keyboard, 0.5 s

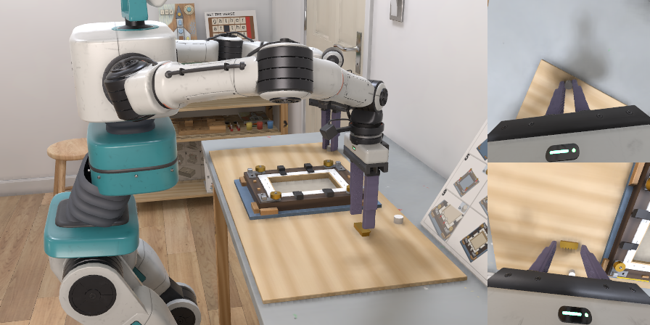R 236 523 1128, 0 100 0, -18 0 98, 62. L 245 544 1674, 0 100 0, 73 1 -68, 19. Base. Camera 1350, -1 33 94, 100 3 0

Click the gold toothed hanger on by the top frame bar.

R> d1 f21 w1 L> x19
